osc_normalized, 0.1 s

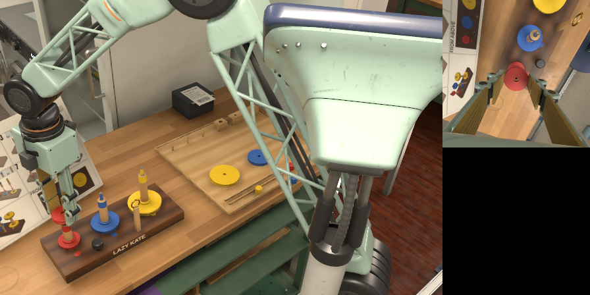R 624 356 164, 0 0 -100, -96 -27 0, 54. Base. Camera -236 603 1012, 59 -52 -62, -64 -77 4

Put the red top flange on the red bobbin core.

[0.000, 0.002, -0.034, 0.000, 0.000, 0.000, 0.50, 0.000, 0.000, 0.000]
